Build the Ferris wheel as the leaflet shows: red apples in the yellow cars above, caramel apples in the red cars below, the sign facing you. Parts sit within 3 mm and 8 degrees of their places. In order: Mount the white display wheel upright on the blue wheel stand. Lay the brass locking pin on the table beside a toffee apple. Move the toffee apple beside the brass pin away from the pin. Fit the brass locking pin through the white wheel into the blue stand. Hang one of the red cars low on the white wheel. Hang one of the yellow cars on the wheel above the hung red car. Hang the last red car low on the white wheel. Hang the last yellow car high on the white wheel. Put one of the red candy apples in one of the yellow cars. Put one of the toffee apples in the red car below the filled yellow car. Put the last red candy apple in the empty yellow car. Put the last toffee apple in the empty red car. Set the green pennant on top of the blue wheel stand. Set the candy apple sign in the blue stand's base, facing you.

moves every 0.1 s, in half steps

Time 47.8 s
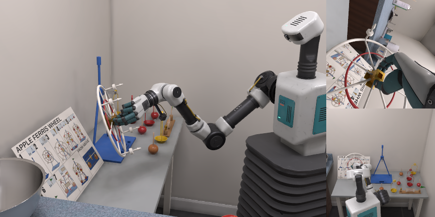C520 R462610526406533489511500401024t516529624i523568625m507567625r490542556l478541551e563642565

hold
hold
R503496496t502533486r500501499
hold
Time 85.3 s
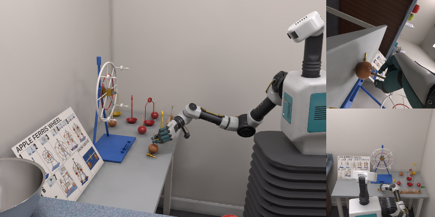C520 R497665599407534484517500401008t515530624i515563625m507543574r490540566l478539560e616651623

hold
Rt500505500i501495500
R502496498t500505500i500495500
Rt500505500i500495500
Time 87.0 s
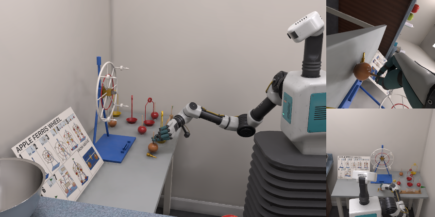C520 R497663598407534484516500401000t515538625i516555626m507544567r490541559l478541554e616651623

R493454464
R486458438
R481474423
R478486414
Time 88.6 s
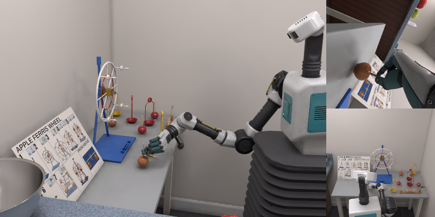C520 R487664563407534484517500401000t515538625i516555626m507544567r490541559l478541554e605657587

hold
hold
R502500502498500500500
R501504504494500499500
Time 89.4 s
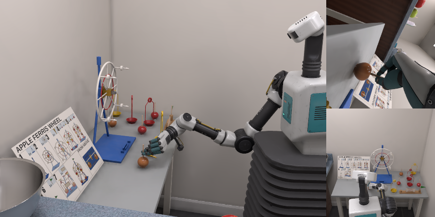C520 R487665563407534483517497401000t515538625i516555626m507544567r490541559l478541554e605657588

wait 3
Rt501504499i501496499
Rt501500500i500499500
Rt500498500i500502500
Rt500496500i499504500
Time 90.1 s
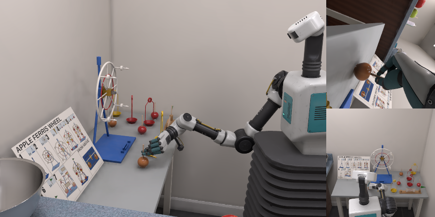C520 R487665564407534483517497401000t515537625i516556627m507544567r490541559l478541554e605657588

Rt500491499i499511499m500500502r500500502l500500501
Ri499508499r500500504l500500502
Rt500496500l500500503
Ri500501500m500500502r500500504
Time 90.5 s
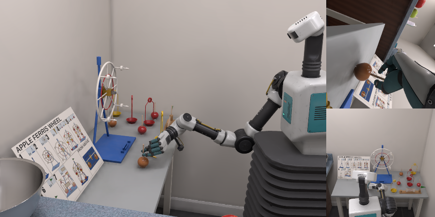C520 R487665564407534483517497401010t515529624i515564625m507544569r490541563l478540556e605657588

Ri500499500r500500502
Ri500499500m499500502r500500502l500500502
Rt500501500m499500502r500500502
Rm500500502
Rm500500502l501499501
R514492501t500492500i499508500m500500502l501499501
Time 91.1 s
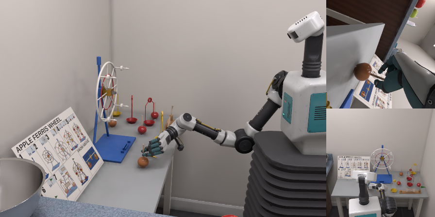C520 R487665564407534483517497401009t515530624i515564625m506544572r490540566l478540559e605657588

R536486505
R548480514499500496500i500507500m500500502
R548476526498502489500
R531478547497506475500
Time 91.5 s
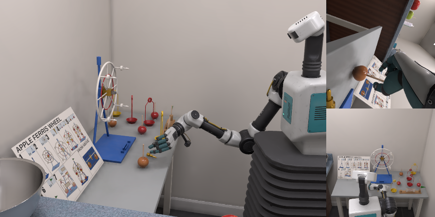C520 R497662568409539484515495401021t515522624i515572625m506544574r490540566l479539559e611660592

R508484573494512456500
R488488579493516445500
R479496565494518440500
R479502545496518438500
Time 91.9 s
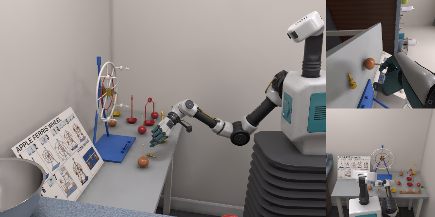C520 R495662583430570491500487401021t515522624i515572625m506544575r490540566l479539559e603654603

R478502530498520438500
R480502520500522439500
R481504513500524439500
R484506509500524441500
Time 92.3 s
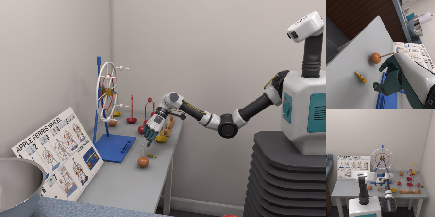C520 R492665588467594498479490403021t515522624i515572625m506544575r490540566l479539559e586643599

R486510507499524445500
R488510508500520451500
R493512505501516464500
R498510502500510478500
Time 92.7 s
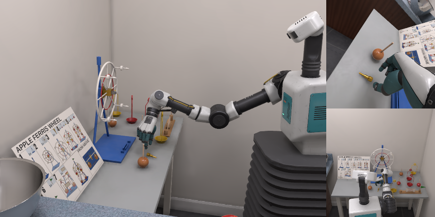C520 R490668590498600500464499407021t515522624i515572625m506544575r490540566l479539559e574629596

hold
hold
hold
R504516499502500500500
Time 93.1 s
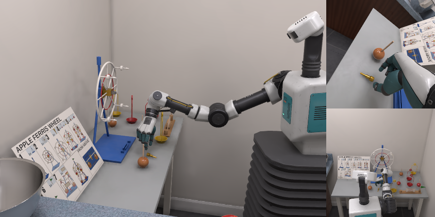C520 R490669590500600499463499407021t515522624i515572625m506544575r490540566l479539559e573627595

R506536499502502500500
R507542497502502500500
R504532499
R502524498
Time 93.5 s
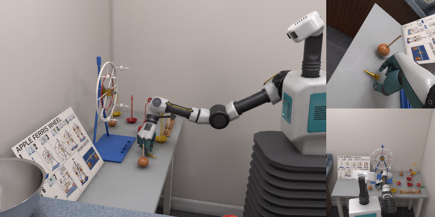C520 R491678590500600500463500407021t515522624i515572625m506544575r490540566l479539559e574629595

R504518499
R502508498
hold
R502496498
hold
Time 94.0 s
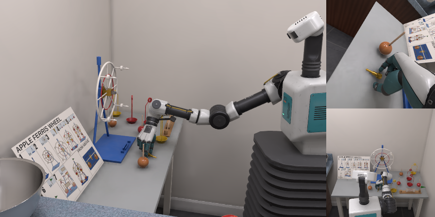C520 R491680590500600500463500407021t515522624i515572625m506544575r490540566l479539559e574629594

hold
Rt501506500i500495500
hold
R502496498500502500500t501506500i500495500
Rt500505500i500495500
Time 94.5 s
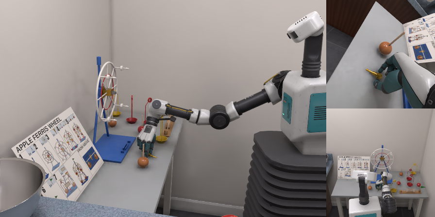C520 R491680590500600500462500408012t516528624i515567626m506544575r490540566l479539559e574630594

Rt500504500i500495500
Rt499504500i500495500
Rt499504500i500494500
Rt500505500i501494500
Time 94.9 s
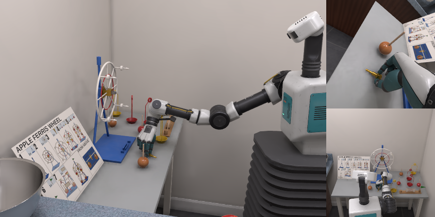C520 R491680590500600500462500408006t515532625i515562626m506544575r490540566l479539559e574630594

Rt500501499i500498499
Rt501505498i501494498m500499499r500500499
Rt501509497i501490497m500500497r500500497l500500497
Rt501511497i501490497
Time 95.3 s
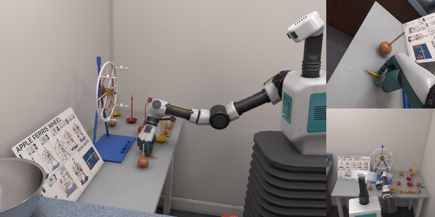C520 R491680590500600500462500408004t515533624i516560626m506544573r490540565l479540558e574630594

Rm500500497r500500497
Rt501511497m500500497r500500497l501501498
Rm500500497r500500497l501501498
Rm500500497r500500497l501501498
Ri502490497m500500497r500500497l500500498
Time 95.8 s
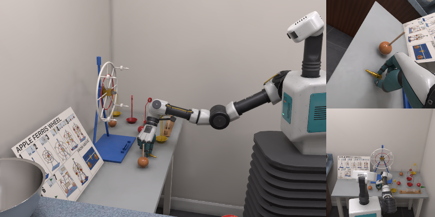C520 R491680590500600500462500408004t515533624i516560626m506544569r490540560l479541554e574630594

hold
Rm500500497r500501497l500500498
R502494498
R502480498m500500497l500501498
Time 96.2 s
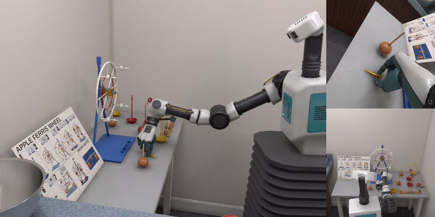C520 R491680590500600500462500408004t515533624i516560626m507544565r490541557l479541552e574630594

R502464498m500500497r499501499
R502450498
R504446499
R502462498m500501500r500501499
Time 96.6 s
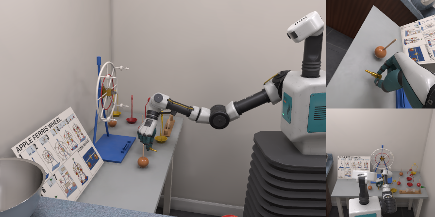C520 R491670590500600500462500408004t515533624i516560626m507544563r490542557l478541551e574630595

R502482498
hold
hold
R498466500501498506500
R491434504504496513500
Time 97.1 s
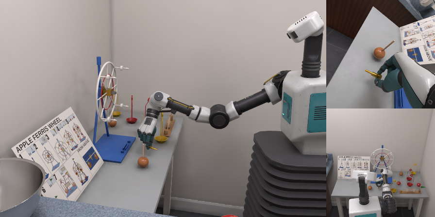C520 R491668590499600500462500407004t515533624i516560626m507545563r490542556l478541551e574629595

R477402512507492526500
R468388516509490535500
R466378518510488543500
R468376516511486549500
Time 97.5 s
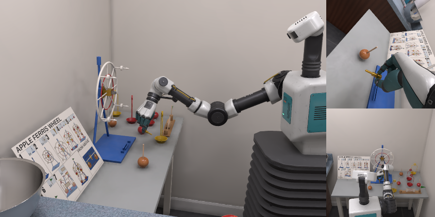C520 R484646593475597506469498405004t515533624i516560626m507545563r490542556l478541551e572626597

R471372513513486556500
R472376509513488558500
R466378507512492562500
R457382510512492562500
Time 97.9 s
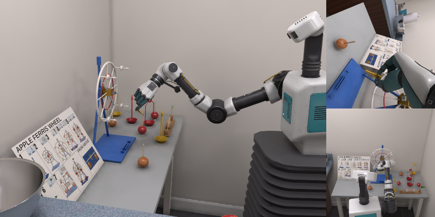C520 R475620596438578510479496402004t515533624i516560626m507545563r490542556l478541551e572624600

R444392515515494560500t502510497
R430402523515496560500
R419418527511498555500
R415432530511500549500
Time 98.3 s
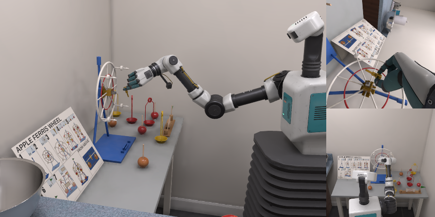C520 R460598601411544513484497401004t516533624i516560626m507545563r490542556l478541551e569618602

R427456526511502539500
R447478520509500528500
R474492509503500515500
R493496503501500506500
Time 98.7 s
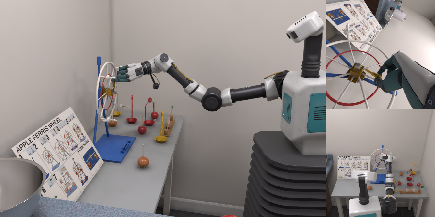C520 R447592606404524516484499401004t516533624i516560626m507545563r490542556l478541551e566610602

R503498496
hold
hold
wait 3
R505496497
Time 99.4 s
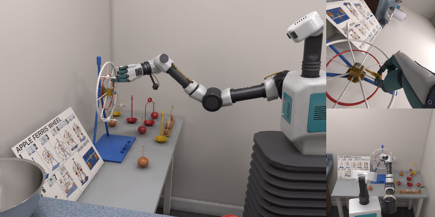C520 R447592606404523516484499401004t516533624i516560626m507545563r490542556l478541551e566610602

hold
hold
hold
R502502498501502504500
R502506498504502509500
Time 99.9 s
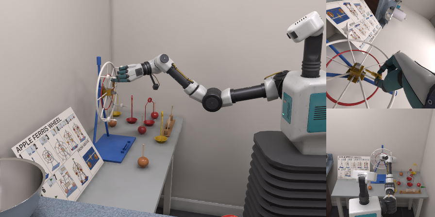C520 R447592606404522516483499401004t516533624i516560626m507545563r490542556l478541551e566611602

R503512496504502509500
R503512496502502509500
hold
R502500498
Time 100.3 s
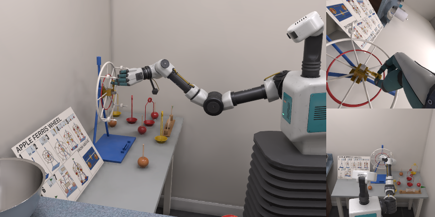C520 R447595606403517518482500402004t516533624i516560626m507545563r490542556l478541551e568615602

hold
hold
hold
R502496498500498498500
R502498498
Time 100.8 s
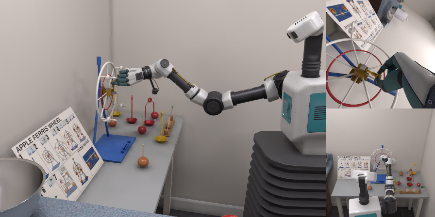C520 R447595606403518517483501401004t516533624i516560626m507545563r490542556l478541551e568615602

hold
R503500496
hold
R503498496
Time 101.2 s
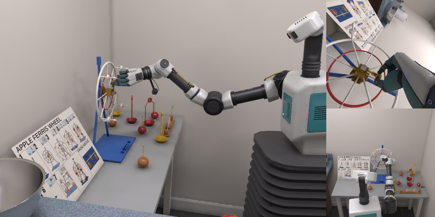C520 R447596606403518517483501401004t516533624i516560626m507545563r490542556l478541551e568615602

R502498498
R502500498
R502500498
hold
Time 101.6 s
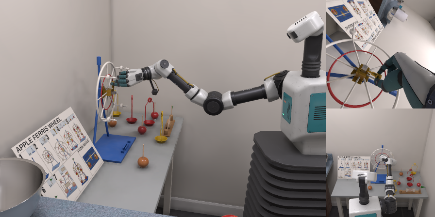C520 R447597606403518517483501401004t516533624i516560626m507545563r490542556l478541551e568615602

hold
hold
R505500497
R505504497
R502506498
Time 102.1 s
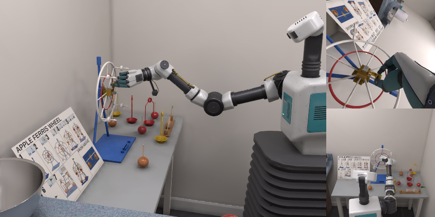C520 R447598606403518517483501401004t516533624i516560626m507545563r490542556l478541551e568616602

R502506498
R502508498
R503506496
R503504496
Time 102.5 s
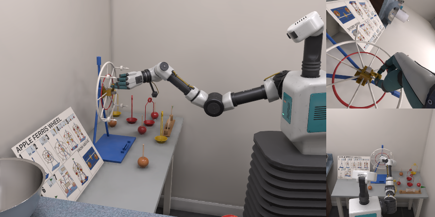C520 R447600606403518517483501401004t516533624i516560626m507545563r490542556l478541551e568617602

R503502496
R503500496
R502500498
hold
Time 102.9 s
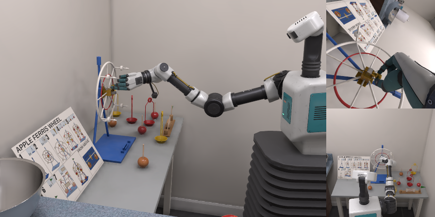C520 R447601606403518517483501401004t516533624i516560626m507545563r490542556l478541551e569617602

hold
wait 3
R505494497
hold
hold
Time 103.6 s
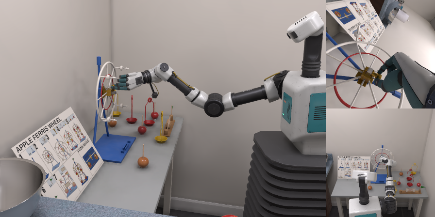C520 R447601606403518517483501401004t516533624i516560626m507545563r490542556l478541551e569617602

hold
Rt500505499i500495499
Rt501500500i500499500
Rt500498500i500502500
Rt500496500i500504500
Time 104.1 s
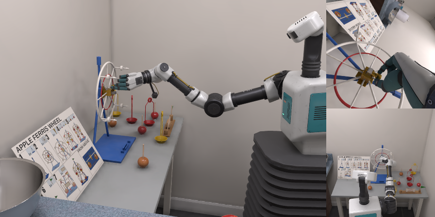C520 R447601606403518517483501401007t516532625i516561626m507545563r490542556l478541551e569617602

Rt500490499i500511499m500500502r500499502l500499501
Rt499491500i499510499m500498506r500497503l501497503
Rt499494500i499506499m500499504r500498506l500498505
Ri499501500m500500506
